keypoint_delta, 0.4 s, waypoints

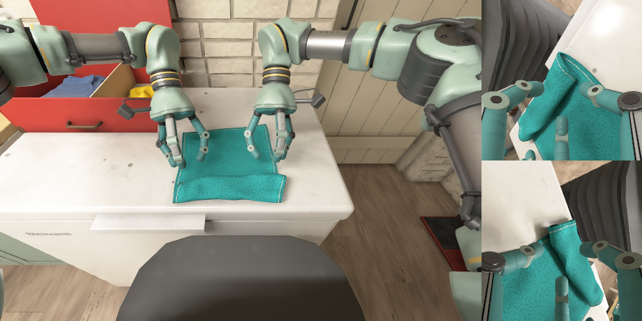R 70 338 321, -4 74 -67, -79 -43 -44, 51, tips 0 -34 147, 29 17 147, -29 17 147. L -123 337 304, 20 75 -64, -87 43 23, 50, tips 0 33 147, 29 -16 147, -29 -16 147. Base. Head 0 48. Camera 401, 0 75 66, 100 0 0

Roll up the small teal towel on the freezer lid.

R503470476504528554487533532t500494500i505503500m494503500 L503470478483528551504533533t500506500i505497500m494497500 B500500500
